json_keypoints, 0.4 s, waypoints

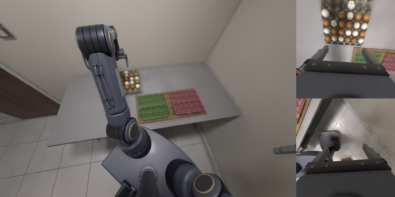R 326 -396 1156, 0 0 -100, 0 -100 0, 110. L 394 560 1069, 0 0 -100, 69 -73 0, 110. Base. Head 35 58. Camera 28 40 1567, 43 30 -85, 57 -82 0
{"right": {"points": [326.3, -396.6, 1276.0, 326.1, -331.4, 1156.1, 326.1, -461.4, 1155.9]}, "left": {"points": [394.0, 560.4, 1188.9, 438.8, 513.2, 1069.0, 349.3, 607.5, 1068.9]}, "base": [0.0, 0.0, 0.000], "head": [0.611, 1.013]}

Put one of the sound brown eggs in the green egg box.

{"right": {"points": [326.1, -397.0, 1275.8, 326.0, -331.9, 1155.9, 326.0, -461.9, 1155.8]}, "left": {"points": [392.2, 591.5, 1187.5, 438.5, 545.8, 1067.6, 345.8, 636.9, 1067.5]}, "base": [0.1, 0.1, -0.001], "head": [0.599, 1.012]}
